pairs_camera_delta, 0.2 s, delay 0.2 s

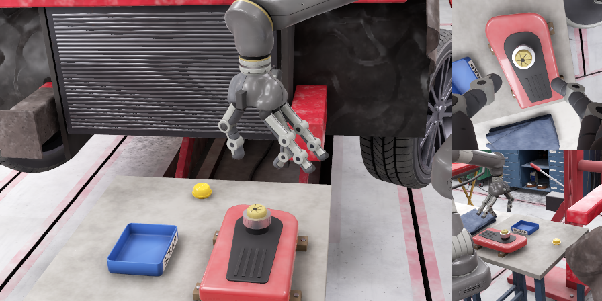R 66 7 1198, 6 90 43, 84 19 -50, 70, tips 0 -48 176, 30 125 157, 0 46 178, -30 125 157. Camera 761, -5 -90 -43

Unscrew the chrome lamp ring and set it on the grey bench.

position x=+2 y=+32 z=+16 grip=-1 thumb thumb_x=+0 thumb_y=+0 thumb_z=+0 index index_x=+0 index_y=+0 index_z=+0 middle middle_x=+0 middle_y=+0 middle_z=+1 ring ring_x=+0 ring_y=+0 ring_z=+0
